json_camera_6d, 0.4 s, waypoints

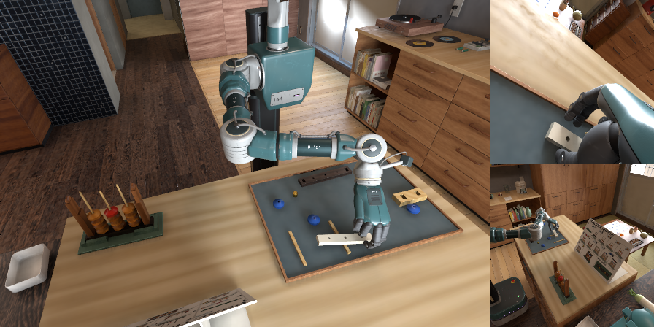R 312 180 707, -4 78 63, 8 63 -77, 38, tips 15 20 125, 24 73 126, 6 73 125, -10 40 66, -22 39 59. Base. Camera 1444, -6 -77 -64
{"arm": {"position": [0.312, 0.180, 0.707], "rotation": [0.996, -0.016, 0.088, 0.078, 0.631, -0.772], "gripper": 0.038, "thumb": [0.015, 0.020, 0.125], "index": [0.024, 0.073, 0.126], "middle": [0.006, 0.073, 0.125], "ring": [-0.010, 0.040, 0.066], "little": [-0.022, 0.039, 0.059]}, "base": [0.000, 0.000, 0.000]}

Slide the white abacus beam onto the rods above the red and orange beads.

{"arm": {"position": [0.313, 0.190, 0.716], "rotation": [0.996, -0.016, 0.088, 0.078, 0.632, -0.771], "gripper": 0.038, "thumb": [0.015, 0.020, 0.125], "index": [0.023, 0.073, 0.126], "middle": [0.006, 0.073, 0.125], "ring": [-0.010, 0.040, 0.066], "little": [-0.021, 0.039, 0.059]}, "base": [0.000, 0.000, 0.000]}
